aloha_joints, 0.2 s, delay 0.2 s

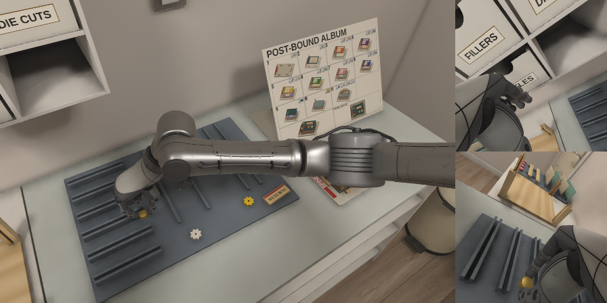R joints 47 14 -48 79 52 -61 -12, 671 70 847, -1 1 -100, 41 91 1, 7, tips 16 33 134, 17 65 136, 7 48 73, -11 45 65. L joints 64 64 -48 118 58 -86 63, 673 252 1166, 0 0 -100, -100 0 0, 104, tips 9 10 133, 25 -112 135, 7 -113 135, -11 -113 131. Torso joints 788. Base. Camera 253 168 1473, 51 -44 -74, -65 -76 0
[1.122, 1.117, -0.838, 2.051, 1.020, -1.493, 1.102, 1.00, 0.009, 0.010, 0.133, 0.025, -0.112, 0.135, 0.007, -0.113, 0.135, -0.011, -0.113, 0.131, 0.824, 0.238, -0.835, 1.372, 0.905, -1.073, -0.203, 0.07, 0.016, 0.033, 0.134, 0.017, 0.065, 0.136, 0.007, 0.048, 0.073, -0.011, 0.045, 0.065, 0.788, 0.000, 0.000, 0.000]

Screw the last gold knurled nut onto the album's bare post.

[1.122, 1.118, -0.838, 2.051, 1.020, -1.492, 1.101, 1.00, 0.009, 0.010, 0.133, 0.025, -0.112, 0.135, 0.007, -0.113, 0.135, -0.011, -0.113, 0.131, 0.746, 0.440, -0.763, 1.579, 1.180, -1.189, -0.414, 0.00, 0.016, 0.038, 0.132, 0.017, 0.060, 0.134, 0.006, 0.048, 0.072, -0.011, 0.044, 0.065, 0.788, 0.000, 0.000, 0.000]
